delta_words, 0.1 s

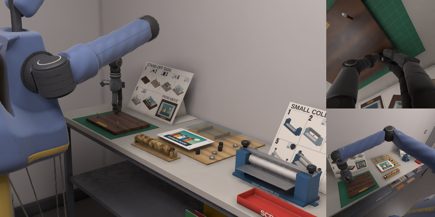R -252 713 2370, 0 100 0, 5 0 100, 7, tips 0 -14 177, 15 16 178, -15 15 178. Camera 766, 0 29 96, 100 -1 0

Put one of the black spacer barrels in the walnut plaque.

R down 5 close 7t500506498i500495498m500496499
